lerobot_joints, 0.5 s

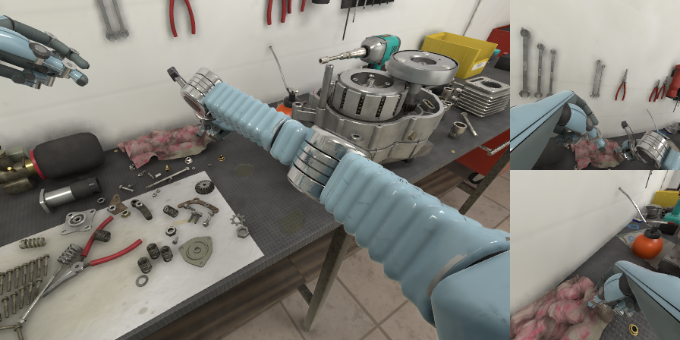R joints 73 22 -41 49 29 -71 108, 774 -88 940, 26 60 -76, 57 -73 -38, 0, tips 18 82 125, 18 96 128, 7 70 80, -10 65 58, -22 62 51. L joints 51 40 1 115 52 -81 66, 597 104 1208, 10 -76 -64, -99 -6 -9, 16, tips 17 -60 127, 16 -116 127, 7 -69 82, -9 -63 72, -20 -61 63. Torso joints 392. Head -19 41. Camera 126 -27 1357, 71 -24 -66, -32 -95 0
{"right_j1.pos": 73.0, "right_j2.pos": 22.3, "right_j3.pos": -41.3, "right_j4.pos": 49.4, "right_j5.pos": 29.3, "right_j6.pos": -70.6, "right_j7.pos": 108.0, "right_grip.pos": 0, "right_thumb_x.pos": 18.0, "right_thumb_y.pos": 82.1, "right_thumb_z.pos": 125.4, "right_index_x.pos": 17.8, "right_index_y.pos": 95.6, "right_index_z.pos": 127.7, "right_middle_x.pos": 6.6, "right_middle_y.pos": 70.5, "right_middle_z.pos": 79.9, "right_ring_x.pos": -10.0, "right_ring_y.pos": 64.9, "right_ring_z.pos": 57.7, "right_little_x.pos": -21.8, "right_little_y.pos": 62.2, "right_little_z.pos": 51.2, "left_j1.pos": 51.2, "left_j2.pos": 39.6, "left_j3.pos": 1.4, "left_j4.pos": 114.6, "left_j5.pos": 52.3, "left_j6.pos": -80.9, "left_j7.pos": 65.9, "left_grip.pos": 14, "left_thumb_x.pos": 16.8, "left_thumb_y.pos": -60.4, "left_thumb_z.pos": 127.5, "left_index_x.pos": 16.3, "left_index_y.pos": -115.9, "left_index_z.pos": 127.2, "left_middle_x.pos": 6.6, "left_middle_y.pos": -69.2, "left_middle_z.pos": 81.5, "left_ring_x.pos": -9.4, "left_ring_y.pos": -63.1, "left_ring_z.pos": 72.0, "left_little_x.pos": -20.5, "left_little_y.pos": -60.6, "left_little_z.pos": 63.0, "t1.pos": 391.5, "pan.pos": -18.6, "tilt.pos": 41.3}

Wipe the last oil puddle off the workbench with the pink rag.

{"right_j1.pos": 78.2, "right_j2.pos": 22.8, "right_j3.pos": -44.6, "right_j4.pos": 54.5, "right_j5.pos": 24.1, "right_j6.pos": -73.5, "right_j7.pos": 103.3, "right_grip.pos": 0, "right_thumb_x.pos": 18.0, "right_thumb_y.pos": 101.6, "right_thumb_z.pos": 116.6, "right_index_x.pos": 22.7, "right_index_y.pos": 70.4, "right_index_z.pos": 117.7, "right_middle_x.pos": 7.5, "right_middle_y.pos": 69.4, "right_middle_z.pos": 76.6, "right_ring_x.pos": -10.3, "right_ring_y.pos": 65.3, "right_ring_z.pos": 57.5, "right_little_x.pos": -21.1, "right_little_y.pos": 62.2, "right_little_z.pos": 51.0, "left_j1.pos": 51.2, "left_j2.pos": 39.6, "left_j3.pos": 1.4, "left_j4.pos": 114.6, "left_j5.pos": 52.3, "left_j6.pos": -80.9, "left_j7.pos": 65.9, "left_grip.pos": 13, "left_thumb_x.pos": 15.8, "left_thumb_y.pos": -61.7, "left_thumb_z.pos": 127.3, "left_index_x.pos": 16.3, "left_index_y.pos": -115.6, "left_index_z.pos": 127.2, "left_middle_x.pos": 6.8, "left_middle_y.pos": -68.4, "left_middle_z.pos": 81.7, "left_ring_x.pos": -9.6, "left_ring_y.pos": -63.1, "left_ring_z.pos": 72.0, "left_little_x.pos": -19.8, "left_little_y.pos": -60.9, "left_little_z.pos": 62.3, "t1.pos": 391.5, "pan.pos": -18.6, "tilt.pos": 41.3}
